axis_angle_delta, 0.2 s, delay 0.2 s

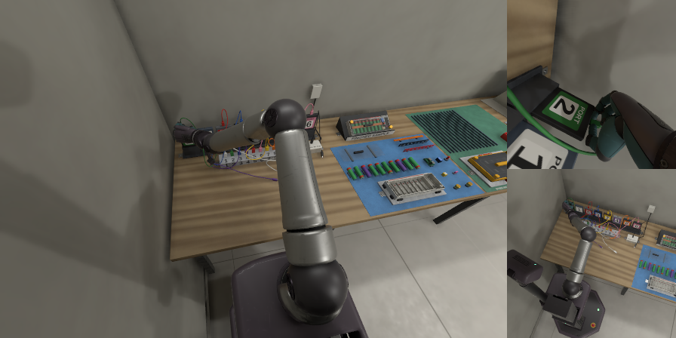R 753 305 158, 97 6 -24, -7 100 -2, 0, tips 14 36 105, 19 56 107, 7 46 62, -10 43 55, -22 42 51. Base. Camera 14 139 760, 60 -12 -79, -19 -98 0

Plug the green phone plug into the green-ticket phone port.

position: -0.2 -0.2 -0.7; rotation: -0.72 0.69 -0.01 0.7; thumb: 0.0 0.2 -0.1; index: 0.0 -0.2 -0.1; middle: 0.0 0.0 0.0; ring: 0.0 0.0 -0.1; little: 0.0 0.0 0.0
base: 0.0 0.0 0.0
